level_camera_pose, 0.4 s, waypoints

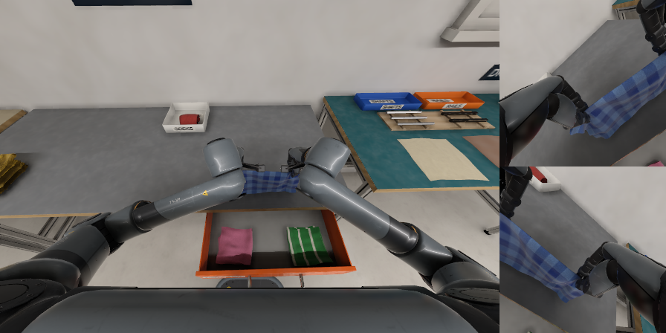R 149 470 344, 0 100 -1, -6 1 100, 0, tips 16 38 123, 24 51 125, 6 51 124, -13 48 121. L -42 470 347, -1 100 0, -4 0 -100, 0, tips 16 -36 124, 24 -49 124, 6 -51 124, -13 -48 121. Base. Head 0 52. Camera 1419, 0 79 62, 100 0 0
R537618336500600499494501600000t500500500i500500500m500500500r500500500 L490617337499600500496500400000t500500500i500500500m500500500r500500500 B500500500 E500500

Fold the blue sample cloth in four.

Rt503515495i499490496m500495498 L490618337499600500495500400000t501489497i499506498m500502499r499499500
